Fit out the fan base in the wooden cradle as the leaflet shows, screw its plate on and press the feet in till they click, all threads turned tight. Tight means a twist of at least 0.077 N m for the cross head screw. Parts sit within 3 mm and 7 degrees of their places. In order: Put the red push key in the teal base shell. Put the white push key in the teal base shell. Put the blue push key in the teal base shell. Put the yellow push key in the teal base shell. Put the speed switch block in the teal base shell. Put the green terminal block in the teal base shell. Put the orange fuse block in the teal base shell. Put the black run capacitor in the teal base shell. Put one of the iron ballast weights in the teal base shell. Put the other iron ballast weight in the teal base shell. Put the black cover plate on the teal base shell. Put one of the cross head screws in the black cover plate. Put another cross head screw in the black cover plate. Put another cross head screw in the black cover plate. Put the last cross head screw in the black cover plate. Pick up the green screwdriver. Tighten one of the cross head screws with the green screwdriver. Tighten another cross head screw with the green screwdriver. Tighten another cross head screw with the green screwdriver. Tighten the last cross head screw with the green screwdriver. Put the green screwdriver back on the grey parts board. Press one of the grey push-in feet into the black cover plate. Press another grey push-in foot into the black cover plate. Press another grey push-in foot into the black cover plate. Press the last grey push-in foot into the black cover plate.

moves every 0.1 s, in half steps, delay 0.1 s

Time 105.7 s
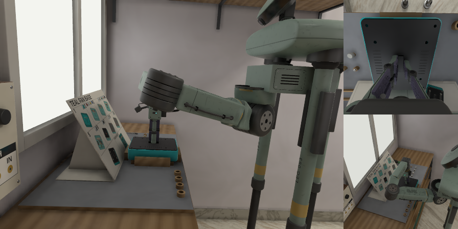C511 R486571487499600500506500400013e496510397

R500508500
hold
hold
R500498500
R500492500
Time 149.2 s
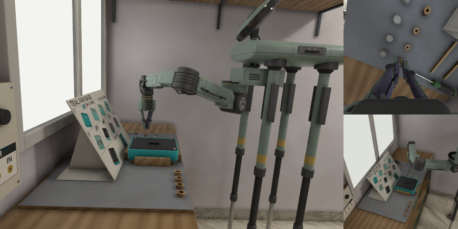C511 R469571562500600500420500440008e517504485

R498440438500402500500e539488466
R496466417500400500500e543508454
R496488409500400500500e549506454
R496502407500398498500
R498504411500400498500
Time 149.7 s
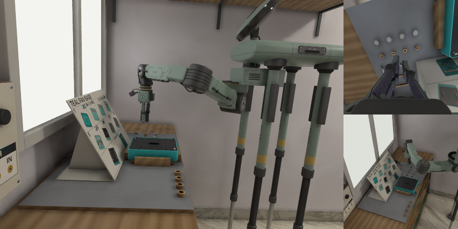C511 R468562541500600501500501400008e530503475

R496502411498398500500e547506465
R496502411498398500500e542514467
R496502411500396500500e545500473
R496500411500398500500e545484482
R495500413498398500500e537506480
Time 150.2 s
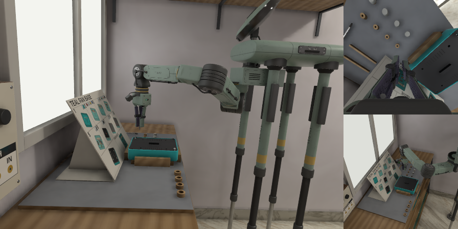C511 R467562517500600501582500442008e542502467

R495500413498398500500e533514479
R496500411500398500500e534500485
R496498411500400502500e533486491
R496498409498400502500
R497496405498398500500
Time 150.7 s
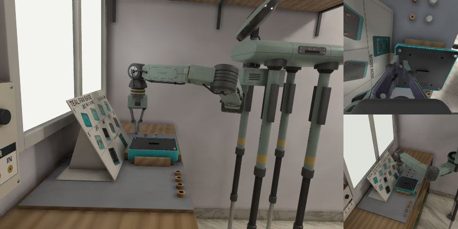C511 R465562492500600500594500533008e551502463

R495496403500398500500
R496502407500408500500
R497512415500416500500
R497526448498442502500
R498532475498468502500
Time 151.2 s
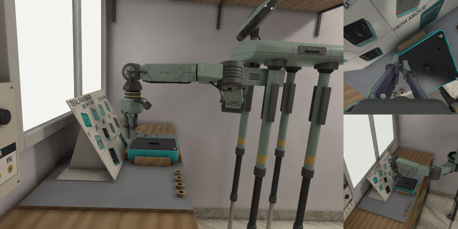C511 R464564470500600501542500591008e555500463

R499522494500488500500
R500508500500496500500
hold
R500500500
hold
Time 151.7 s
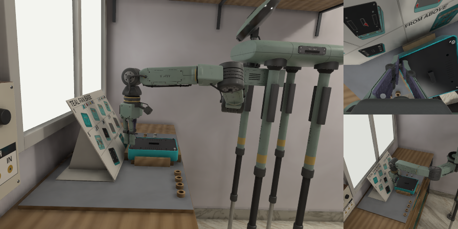C511 R464567469500600500537500593008e555501463

R500504500
R500508502500498500500
R500510502500496500500
R500510500
R500510500
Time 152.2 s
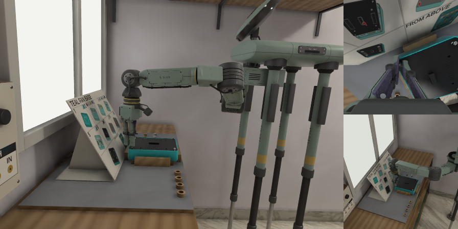C511 R464569469500600500535500594008e554501462

R500508500
hold
R500502500
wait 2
R502500502500546500500
R503500505500594500500e505528489
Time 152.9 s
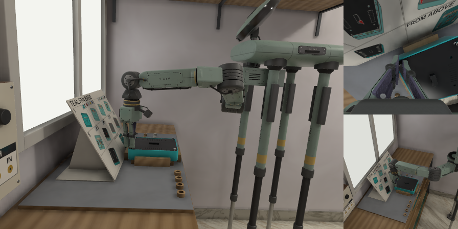C511 R464570469500600500539500592008e554503462

R505500505500610500500
R505500503500612500500
R506500501500614500500
R506500501500616498500
R506500499500614498500
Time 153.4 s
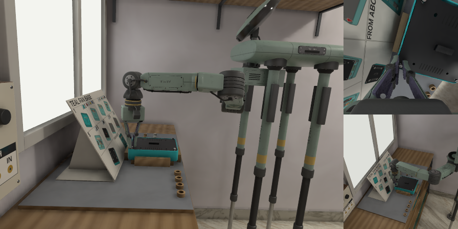C511 R466571470500600500599500514008e556509459

R507500497500614500500
R505500497500612500500
R505500497500612500500
R503500495500616500500
R501500494500614500500
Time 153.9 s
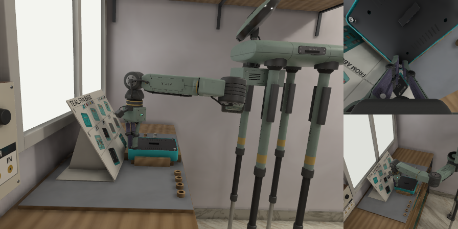C511 R467571469500600500561500421008e557514458

R501500494500612500500
R499500494500614500500
R497500493498614500500
R497500495498614500500
R495500495500612500500
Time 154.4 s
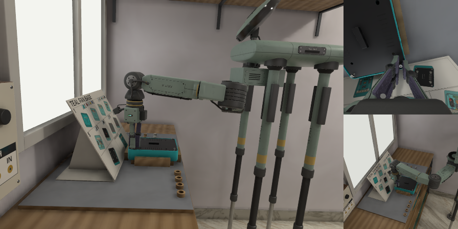C511 R467571468500600500461500408008e556518457

R495500497500614500500
R495500497500616500500
R494500499500612500500
R494500501500614500500
R493500503500614500500
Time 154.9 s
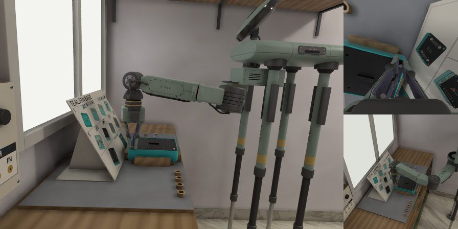C511 R466571467500600500401500488008e555520457

R495500503500612500500
R495500503500612500500
R497500503498616500500
R497500505498614500500
R499500506500612498500e494514501
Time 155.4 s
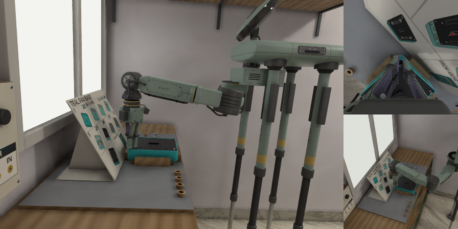C511 R464571468499600500441500580008e553522457

R499500506500606498500
R501500504500568500500
hold
hold
R500500500500500500500
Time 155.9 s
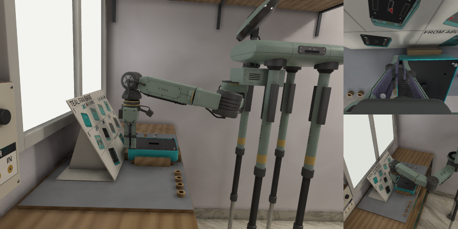C511 R464571469500600500497500600008e553524457

hold
R500500500500500500512
hold
hold
hold
R500496500
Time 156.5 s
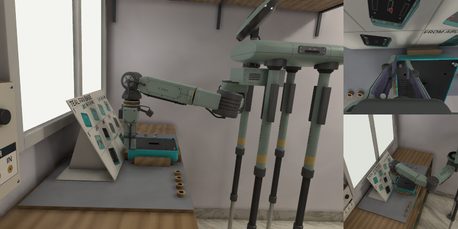C511 R464571469500600500497500600020e553524457

R500476502
R496456507
R490464526
R487486548500500500526
R487500577
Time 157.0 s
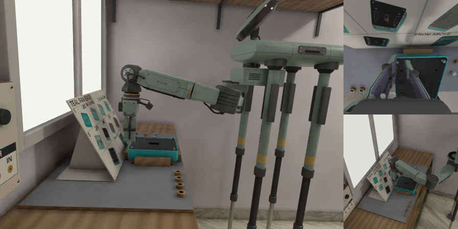C511 R463564474499600500497500600021e550521459

R489504602
R491504613
R492502615
R491500619
R493500620
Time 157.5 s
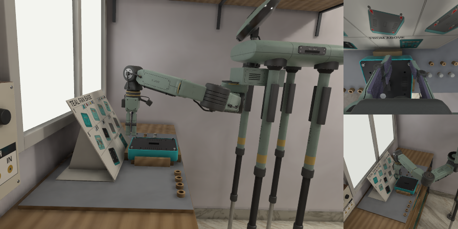C511 R460565504499600500497500600046e540519464

R494500618
R492500615
R492500617
R490500617
R484500615502502500500
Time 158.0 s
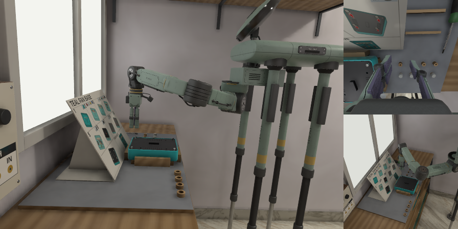C511 R458565536500600499497500600046e523517475

R475500611
R457498607
R441496597
R420496580
R404498560
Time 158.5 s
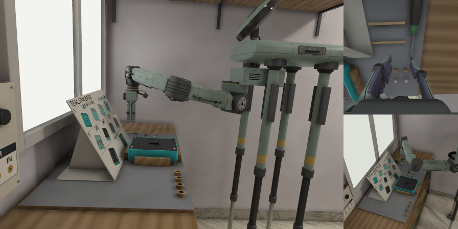C511 R445564563500600500498500600046e505515497

R392502541
R388512526
R402528508
R418544500
R451550497
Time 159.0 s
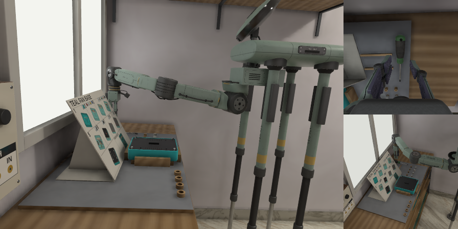C511 R419569569501600500498500600046e494519521

R478548497500502502500
R493528494
hold
R500502498
hold
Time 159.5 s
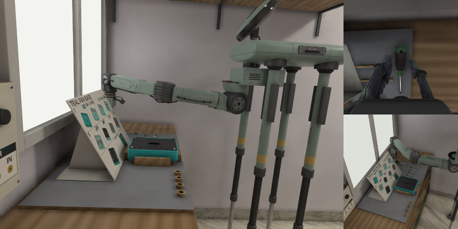C511 R416576569500600500499500600046e493522523

hold
hold
hold
R498500498
hold
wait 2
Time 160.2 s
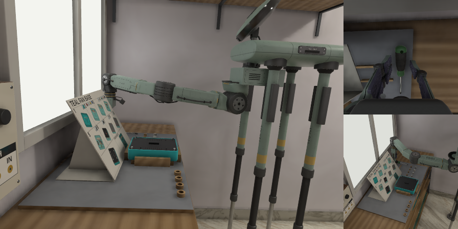C511 R416576569500600500499500600046e493522523

R500514500
R500528500
R500534500
R500532500
R500530498
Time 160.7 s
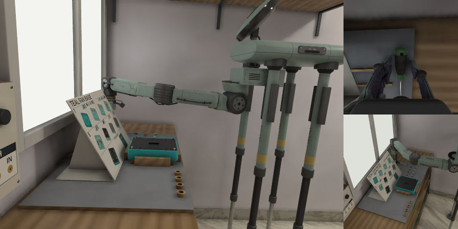C511 R416583569500600500499500600046e493525522

R500528500
R500516500
hold
hold
R500500500500500500477
hold
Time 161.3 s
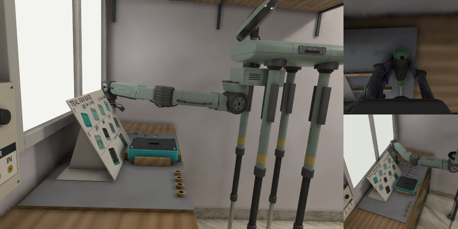C511 R416586569500600500499500600045e493527522

hold
hold
hold
hold
hold
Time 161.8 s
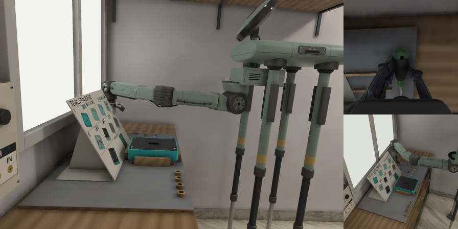C511 R416586569500600500499500600032e493527522

hold
hold
hold
R502468500500496500500
R506440499502490500500
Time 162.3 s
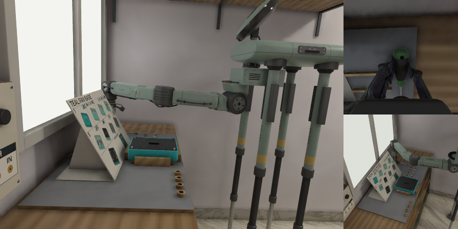C511 R416584569500600500498500600032e493526522

R522436501506468499500
R540454503511444498500
R551470501511430496500
R557478503513428495500
R559484503514430493500
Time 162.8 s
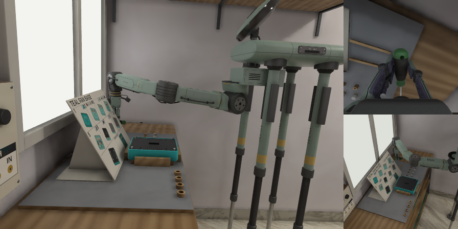C511 R427572569499600508451492587032e498521509

R561488504514428491500
R559490503513428489500
R557492503513428487500e525508452
R557492503513428487500
R555494502514428485500
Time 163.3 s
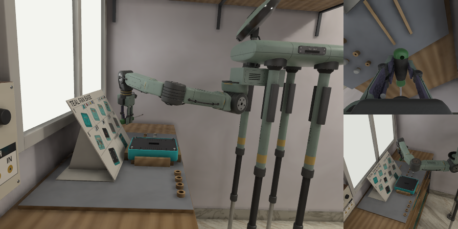C511 R442570570498598519407492536032e506521494

R555494502514428483500
R553494502514430483500
R553494502515432481500
R553494502515430479500
R551496499514430476500
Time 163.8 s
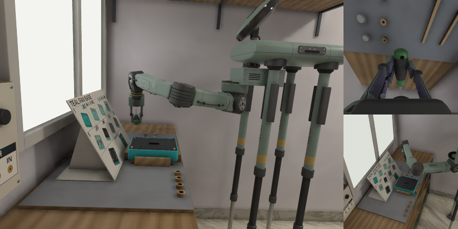C511 R457568570498595530405507471032e515521482

R551496499514432476500
R551494499514432474500
R553494500514432473500
R552494497515434471500
R550494495515434471500
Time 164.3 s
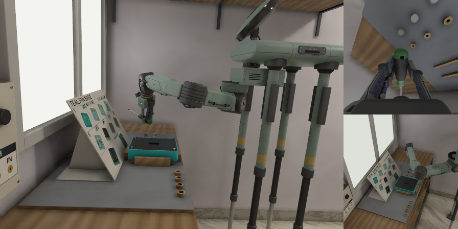C511 R471567570498591541445533423032e526519473

R550494495513436468500
R551494493513436468500
R551492491514436466500
R550490487514438464500
R548488480515440462500
